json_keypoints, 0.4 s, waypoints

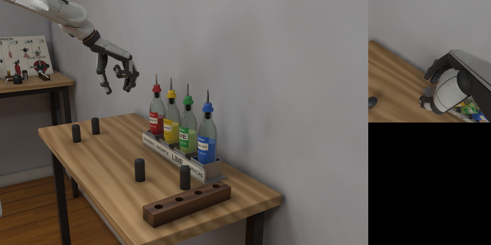R 659 204 201, 4 -3 -100, 100 -7 4, 48, tips 21 32 176, 34 101 178, 9 101 178, -14 57 94, -30 56 84. Base. Camera 91 -1099 507, 53 80 -30, 83 -55 -1
{"arm": {"points": [653.9, 207.4, 320.8, 625.1, 206.7, 199.4, 693.0, 202.1, 202.4], "thumb": [21.3, 31.8, 176.4], "index": [33.6, 101.3, 178.4], "middle": [9.4, 101.1, 178.2], "ring": [-13.7, 57.1, 94.1], "little": [-30.4, 55.8, 84.2]}, "base": [0.0, 0.0, 0.000]}

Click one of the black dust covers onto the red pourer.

{"arm": {"points": [618.0, 275.4, 272.7, 586.4, 279.2, 152.1, 653.4, 268.3, 153.3], "thumb": [20.8, 32.1, 176.4], "ring": [-13.8, 57.7, 93.7], "little": [-30.0, 55.7, 84.2]}, "base": [-0.1, 0.2, 0.001]}
